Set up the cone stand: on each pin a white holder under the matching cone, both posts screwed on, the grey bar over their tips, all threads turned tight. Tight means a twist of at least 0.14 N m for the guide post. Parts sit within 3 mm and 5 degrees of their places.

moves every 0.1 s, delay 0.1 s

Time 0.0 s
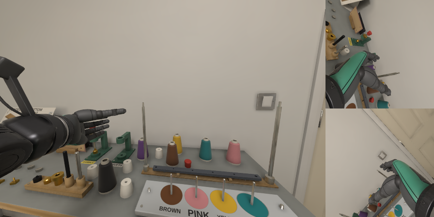C508 R597494290437505578578499563096t515488623i521606624m504606625r487607622l472604602e620576225 L460514336561498579575470441096t515512623i521394624m504394625r487393622l472396602e413583277 E504491

hold
R500498499 L500498499
R500494498e499495501 L500493499e509499500
R500489498e498491501 L500488498e515497497
R500484497501500500500e496486499 L500483497501500500500e515492494
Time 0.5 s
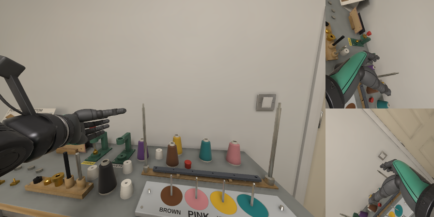C507 R597494291437504578578499563096t515488623i521606624m504606625r487607622l472604602e620577227 L460514337561498579575470441096t515512623i521394624m504394625r487393622l472396602e416585278 E504491

R500481498e496483498 L500481498e514488491
R500477499e497478497 L500477499e515483491
R500474499e498474497 L500473499e516479492
R500473499e499473496 L500473499e515478493
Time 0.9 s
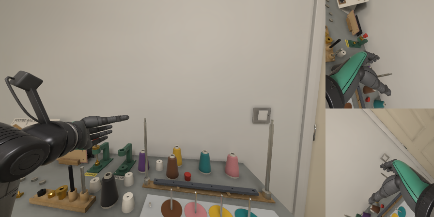C504 R597496296437504578578498563096t515488623i521606624m504606625r487607622l472604602e620579232 L460515343562497579575470441096t515512623i521394624m504394625r487393622l472396602e423589282 E504491

R500474500e498475496 L500475500e512479492
R499478500e497478496 L500478500e509480490
R500479500e496480497 L500479500e508481490
R500479500e497480497 L500479500e508481490
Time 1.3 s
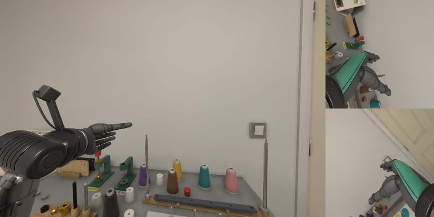C501 R598498302437504578578498563096t515488623i521606624m504606625r487607622l472604602e619581237 L461517349562497579575470441096t515512623i521394624m504394625r487393622l472396602e428592285 E504491

R500478500e497479496 L500479500e508480491
R500478500e497478496 L500478500e508480492
R500479500e497480497 L500479500e508480491
R500479501e497479497 L500480500e508480492
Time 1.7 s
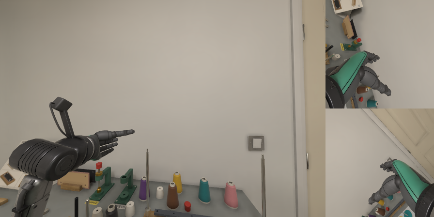C498 R598500308437504578578498563096t515488623i521606624m504606625r487607622l472604602e618583241 L461519355562498579575470441096t515512623i521394624m504394625r487393622l472396602e432595287 E504491

R500480501e497480497 L500480501e507481492
R500479500e498479497 L500479501e508480493
R500478500e498478498 L500478500e508479494
R500479501e497479498 L500479500e508480493
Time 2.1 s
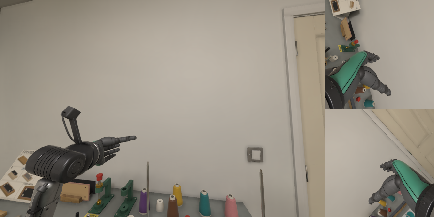C496 R598502313437504578578498563096t515488623i521606624m504606625r487607622l472604602e618584245 L461521360562497579575470441096t515512623i521394624m504394625r487393622l472396602e436597289 E504491

R500480501e497480498 L500480500e508480493
R500480500e498479498 L500480500e508480494
R500480500e498479499 L500480501e508480495
R500480501e498479499 L500481501e508480495
